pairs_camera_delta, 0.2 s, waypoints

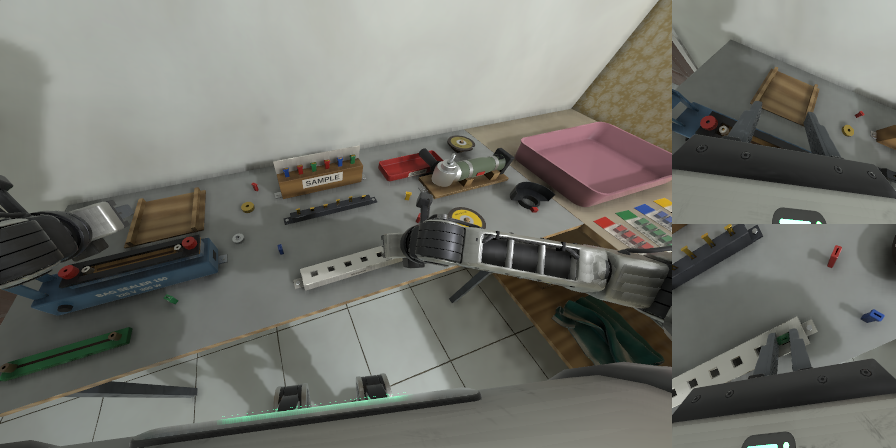R 149 54 544, -3 12 99, 100 -5 4, 17. L -435 -12 421, -42 -20 88, 86 -40 31, 60. Base. Head -6 52. Camera 516, 0 -62 -79

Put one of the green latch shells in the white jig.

R: position x=+0 y=+3 z=+3 rotation rx=+0.0 ry=-0.4 rz=-0.5 grip=-17 | L: position x=+0 y=-1 z=+0 rotation rx=+0.2 ry=+0.5 rz=-0.3 | base forward=+0 left=+0 turn_left=+0.0
